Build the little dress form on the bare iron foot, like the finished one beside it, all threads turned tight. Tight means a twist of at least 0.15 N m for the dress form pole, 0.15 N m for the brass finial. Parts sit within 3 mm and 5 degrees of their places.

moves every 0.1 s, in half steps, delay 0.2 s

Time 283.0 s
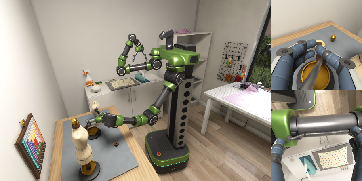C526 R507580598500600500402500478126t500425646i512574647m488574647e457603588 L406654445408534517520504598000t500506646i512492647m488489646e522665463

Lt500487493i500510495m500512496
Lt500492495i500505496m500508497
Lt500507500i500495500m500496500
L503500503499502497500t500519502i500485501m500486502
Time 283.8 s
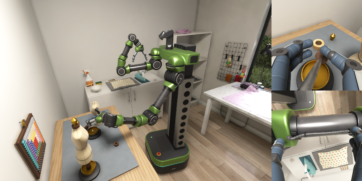C526 R507580598500600500402500478126t500425646i512574647m488574647e457603588 L407654446408536518521504598019t500518645i512482647m488482647e522665463

L511508504499504485500
L511508504499506485500
L511506504499506485500
L511506504497506484500
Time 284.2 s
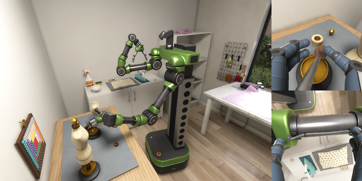C526 R507580598500600500402500478126t500425646i512574647m488574647e457603588 L408656446412543520524503597028t500523645i512478646m488478647e521664462

L511506504497506484500
L511506504498506487500
L509504503499504489500
hold
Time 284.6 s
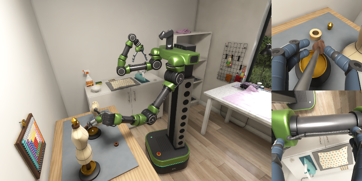C526 R507580598500600500402500478126t500425646i512574647m488574647e457603588 L410658446417550523527502596028t500523645i512478646m488478647e519662461

hold
hold
L504498501499500497500t500495500i500505500m500505500
L504500501
L504500501499502497500m500505500
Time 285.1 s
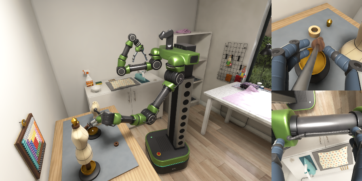C526 R507580598500600500402500478126t500425646i512574647m488574647e457603588 L411658447419553524529501596028t500523645i512478646m488478647e518661461

L504500501499502497500t500495500i500505500m500506500
Lt500495500i500505500m500506500
L504498501499500497500m500506500
Lt500495500i500505500m500506500
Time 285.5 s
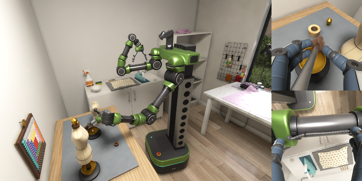C526 R507580598500600500402500478126t500425646i512574647m488574647e457603588 L411659447420555524529501596016t500517645i512484647m488485647e518660460

L503498503499500497500t500495500i500505500m500506500
Li500505500m500506500
Lt500495500i500505500m500506500
Lt500499500i500505500
